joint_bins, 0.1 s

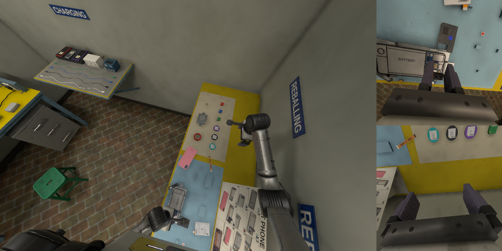R joints 28 16 -20 90 25 -110 109, 537 -224 1140, 1 1 -100, 100 3 1, 94. L joints -34 21 -41 112 8 -65 127, 51 68 937, -8 -30 -95, -100 7 6, 24. Torso joints 670. Base. Camera 221 14 1798, 43 10 -90, 22 -98 0

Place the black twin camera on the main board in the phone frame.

128 128 128 128 128 128 128 255 129 124 127 124 126 128 128 63 128 128 128 128
